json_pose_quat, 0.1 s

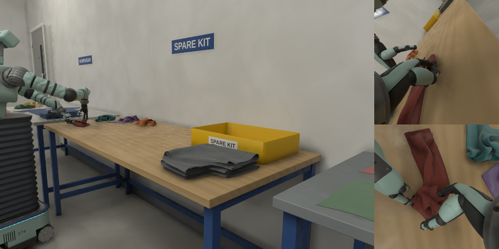R 497 -181 65, -61 -24 -75, 70 26 -66, 73, tips 12 -2 105, 18 81 106, 4 86 104. L 442 -105 8, 6 -18 -98, -35 92 -19, 0, tips 28 -65 79, 24 -92 102, 5 -33 53. Base. Camera -671 -2087 349, 79 59 -16, 60 -80 0
{"right": {"position": [0.497, -0.181, 0.065], "rotation": [0.198, -0.533, -0.769, 0.292], "gripper": 0.073, "thumb": [0.012, -0.002, 0.105], "index": [0.018, 0.081, 0.106], "middle": [0.004, 0.086, 0.104]}, "left": {"position": [0.442, -0.105, 0.008], "rotation": [0.015, -0.178, 0.980, -0.092], "gripper": 0.000, "thumb": [0.028, -0.065, 0.079], "index": [0.024, -0.092, 0.102], "middle": [0.005, -0.033, 0.053]}, "base": [0.000, 0.000, 0.000]}

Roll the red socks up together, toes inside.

{"right": {"position": [0.496, -0.183, 0.073], "rotation": [0.162, -0.545, -0.789, 0.234], "gripper": 0.071, "thumb": [0.013, -0.002, 0.105], "index": [0.018, 0.081, 0.105], "middle": [0.004, 0.081, 0.105]}, "left": {"index": [0.023, -0.093, 0.102]}}
